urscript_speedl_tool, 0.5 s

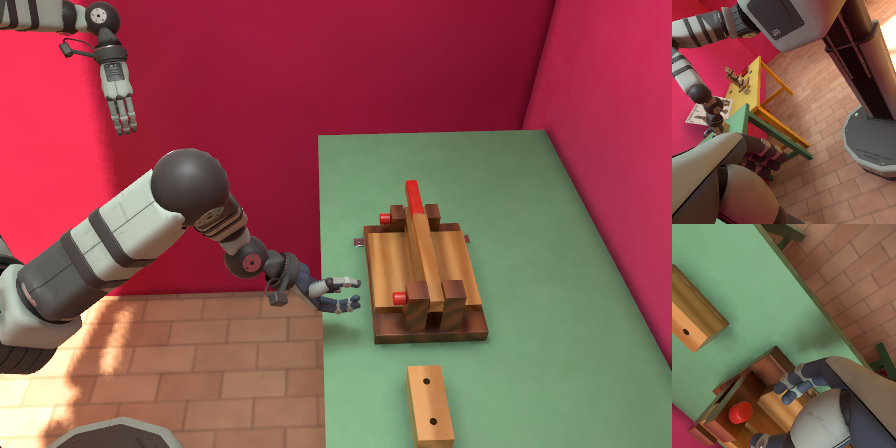R 27 770 623, 100 0 4, -1 100 8, 40, tips 12 13 104, 20 66 105, 5 66 105, -8 34 55. L -466 675 1022, -6 100 -2, -39 0 92, 73, tips 12 4 105, 18 -82 106, 3 -82 106, -11 -83 102. Base. Camera 892, 0 70 72, 100 1 0

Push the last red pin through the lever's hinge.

speedl(in_tool([-0.004, -0.056, -0.064, 0.00, 0.00, 0.00]), a=5) # right
rq_move(128) # right
set_thumb([0.000, 0.000, 0.000]) # right
set_index([0.000, 0.000, 0.000]) # right
set_middle([0.000, 0.000, 0.000]) # right
set_ring([0.000, 0.000, 0.000]) # right
speedl(in_tool([0.001, 0.001, 0.000, 0.00, 0.00, 0.00]), a=5) # left
rq_move(23) # left
set_thumb([0.000, 0.000, 0.000]) # left
set_index([0.000, 0.000, 0.000]) # left
set_middle([0.000, 0.000, 0.000]) # left
set_ring([0.000, 0.000, 0.000]) # left
set_base([0.000, 0.000, 0.000])
